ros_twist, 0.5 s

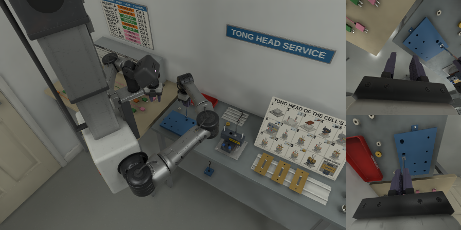R 480 168 169, 0 0 -100, -88 -48 0, 6. L 334 273 204, 0 0 -100, 83 -56 0, 34. Base. Camera -13 -735 1215, 27 62 -74, 87 -48 -8

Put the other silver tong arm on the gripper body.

right_twist: {linear: {x: 0.007, y: -0.017, z: 0.041}, angular: {x: 0.00, y: 0.00, z: 0.25}}
right_gripper: {position: 0.000}
left_twist: {linear: {x: 0.000, y: 0.000, z: 0.000}, angular: {x: 0.00, y: 0.00, z: 0.00}}
left_gripper: {position: 0.034}
cmd_vel: {linear: {x: 0.000, y: 0.000}, angular: {z: 0.000}}
